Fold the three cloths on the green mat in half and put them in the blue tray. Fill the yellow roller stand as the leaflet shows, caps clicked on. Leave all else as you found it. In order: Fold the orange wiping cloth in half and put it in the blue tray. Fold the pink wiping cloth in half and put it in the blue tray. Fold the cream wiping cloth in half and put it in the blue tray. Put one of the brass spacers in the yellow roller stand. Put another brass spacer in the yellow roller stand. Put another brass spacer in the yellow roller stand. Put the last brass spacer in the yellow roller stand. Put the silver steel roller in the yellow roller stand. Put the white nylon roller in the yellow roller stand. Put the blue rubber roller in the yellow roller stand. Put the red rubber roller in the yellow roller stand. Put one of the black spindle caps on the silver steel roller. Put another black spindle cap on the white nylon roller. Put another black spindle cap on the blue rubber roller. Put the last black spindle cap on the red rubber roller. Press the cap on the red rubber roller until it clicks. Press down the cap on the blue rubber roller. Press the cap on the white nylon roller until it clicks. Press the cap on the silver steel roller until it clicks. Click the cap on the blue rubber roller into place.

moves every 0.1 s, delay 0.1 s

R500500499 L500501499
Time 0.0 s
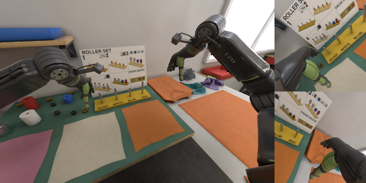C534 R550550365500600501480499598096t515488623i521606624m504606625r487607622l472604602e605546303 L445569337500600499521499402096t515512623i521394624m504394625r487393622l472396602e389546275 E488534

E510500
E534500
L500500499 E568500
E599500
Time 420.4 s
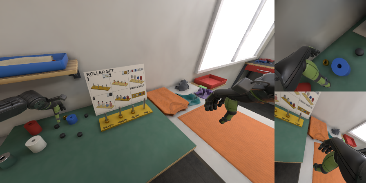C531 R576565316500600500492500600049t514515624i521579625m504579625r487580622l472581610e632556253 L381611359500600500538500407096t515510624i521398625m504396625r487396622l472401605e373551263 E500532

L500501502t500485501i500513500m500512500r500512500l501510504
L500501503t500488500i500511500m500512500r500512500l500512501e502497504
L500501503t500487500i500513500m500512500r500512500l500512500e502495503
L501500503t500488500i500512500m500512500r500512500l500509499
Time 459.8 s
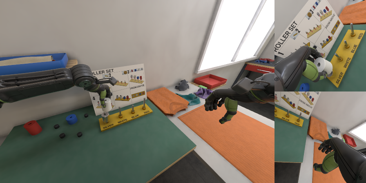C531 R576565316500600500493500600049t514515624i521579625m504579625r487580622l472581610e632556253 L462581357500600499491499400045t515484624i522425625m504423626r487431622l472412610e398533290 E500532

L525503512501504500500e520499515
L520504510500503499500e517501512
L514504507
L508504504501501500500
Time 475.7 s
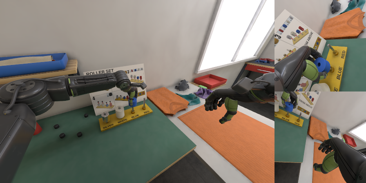C531 R576565316500600500492500600049t514515624i521579625m504579625r487580622l472581610e631556253 L494594373500600500469500405046t516484624i522424626m504422625r487431621l472412610e423540306 E500532

L500504498
L499505499
L499506500
L499508499
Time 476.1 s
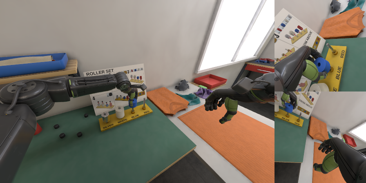C531 R576565316500600500492500600049t514515624i521579625m504579625r487580622l472581610e631556253 L494596373500600500469500405046t516484624i522424626m504422625r487431621l472412610e423541307 E500532

L500509499
L500510499
L500513499
L499516499e500505501
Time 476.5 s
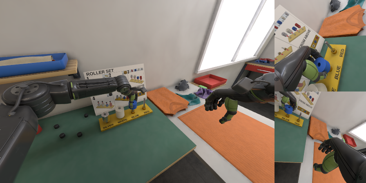C531 R576565316500600500492500600049t514515624i521579625m504579625r487580622l472581610e631556253 L494601373500600500469500405046t516484624i522424626m504422625r487431621l472412610e423543307 E500532

L500517499e501504501
L500514499
L500511499
L500508499
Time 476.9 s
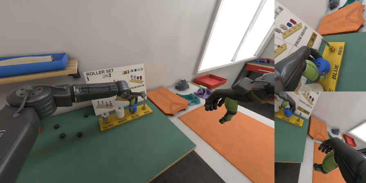C531 R576565316500600500492500600049t514515624i521579625m504579625r487580622l472581610e632556253 L494607373500600500469500405046t516484624i522424626m504422625r487431621l472412610e424545308 E500532

L500505499i498518496r501500501
hold
hold
hold
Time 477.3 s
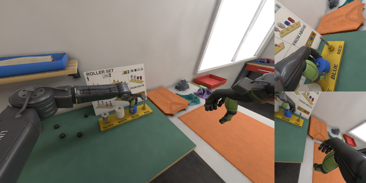C531 R576565316500600500492500600049t514515624i521579625m504579625r487580622l472581610e631556253 L494608372500600500469500405046t516484624i521424626m504422625r488430622l472412610e424546308 E500532

hold
hold
L499499499
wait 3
Lt500485498i500509499m500505499r500499500
Lt499500500i500501500m500501500r500501500l500499500
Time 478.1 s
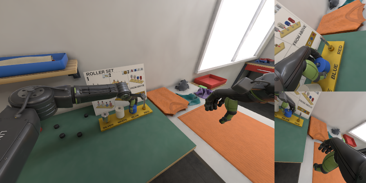C531 R576565316500600500492500600049t514515624i521579625m504579625r487580622l472581610e631556253 L494608372500600500469500405046t516485624i521424626m504422625r488430622l472412610e423546308 E500532

Lt500502500i500498500m500498500r500498500l500498499
Lt500504500i500496500m500496500r500496500l500496499
Lt500508500i500490500m500490500r500488500l500492497
Lt500507500m500493500r500486500l500495498
